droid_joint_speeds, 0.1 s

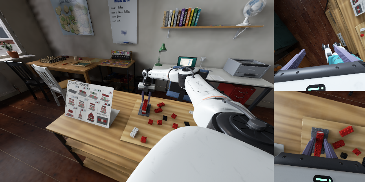R joints 87 65 -105 54 -81 75 51, 478 -596 87, 0 0 -100, -89 -45 0, 41. L joints -14 141 46 94 142 -102 38, 359 257 494, 0 0 -100, 0 -100 0, 128. Torso joints 389. Base. Head -49 33. Camera 128 -68 599, 55 -64 -55, -76 -65 0

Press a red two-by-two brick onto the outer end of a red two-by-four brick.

[0.21, 0.15, 0.02, 0.27, -0.12, 0.18, 0.23, 0.68, 0.01, -0.01, 0.00, 0.01, 0.00, 0.00, 0.00, 0.00, 0.000, 0.000, 0.000, 0.00, 0.00, 0.00]
